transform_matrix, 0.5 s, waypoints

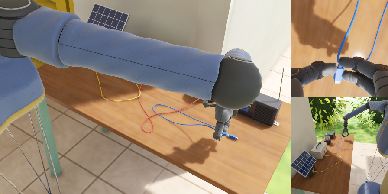R 625 -634 75, 3 -1 -100, 97 25 3, 6, tips 0 -16 158, 15 8 159, -15 17 160. Base. Camera -352 -986 1068, 62 47 -63, 61 -79 2
matrix: -0.250 0.968 0.030 0.625 0.968 0.251 -0.013 -0.634 -0.020 0.026 -0.999 0.075; gripper: 0.006; thumb: 0.000 -0.016 0.158; index: 0.015 0.008 0.159; middle: -0.015 0.017 0.160
base: 0.000 0.000 0.000

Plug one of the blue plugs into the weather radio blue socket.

matrix: -0.707 0.701 0.096 0.703 0.706 0.707 0.040 -0.643 -0.039 0.096 -0.995 0.080; gripper: 0.000; thumb: 0.000 0.007 0.141; index: 0.015 -0.012 0.146; middle: -0.015 -0.005 0.147
base: 0.000 0.000 -0.001
